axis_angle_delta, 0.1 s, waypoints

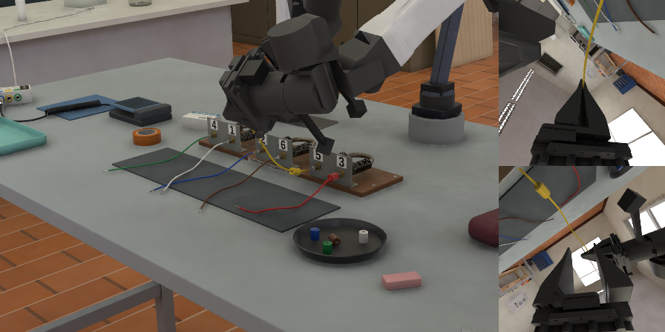R 396 -35 946, 89 5 -45, 13 92 38, 40. L 478 -58 964, 5 -99 -15, 82 13 -56, 0. Camera 1302 758 1293, -68 -65 -33, -68 73 -4

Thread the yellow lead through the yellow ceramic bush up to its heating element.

right position: -0.1 0.3 -1.4; rotation: -0.26 0.93 0.25 12.8
left position: 1.5 1.6 -0.4; rotation: -0.19 0.97 -0.12 6.8; gripper: 0.0
